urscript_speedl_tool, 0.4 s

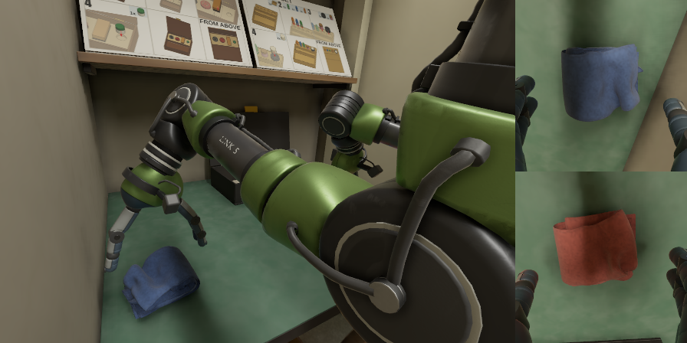R 218 264 567, -7 100 3, -80 -4 -60, 126, tips 0 -74 146, 12 74 146, -12 74 146. L -158 264 355, 0 100 0, -82 0 -57, 126, tips 0 73 145, 12 -73 147, -12 -73 147. Base. Camera 355, 1 31 95, 100 -4 0

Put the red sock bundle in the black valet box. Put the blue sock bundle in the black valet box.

speedl(in_tool([-0.006, -0.004, 0.016, 0.02, 0.03, 0.04]), a=5) # right
rq_move(0) # right
set_thumb([0.000, 0.000, 0.000]) # right
set_index([0.000, 0.000, 0.000]) # right
set_middle([0.000, 0.000, 0.000]) # right
speedl(in_tool([-0.001, 0.003, 0.015, 0.00, 0.00, -0.09]), a=5) # left
rq_move(0) # left
set_thumb([0.000, 0.000, 0.000]) # left
set_index([0.000, 0.000, 0.000]) # left
set_middle([0.000, 0.000, 0.000]) # left
set_base([0.000, 0.000, 0.000])
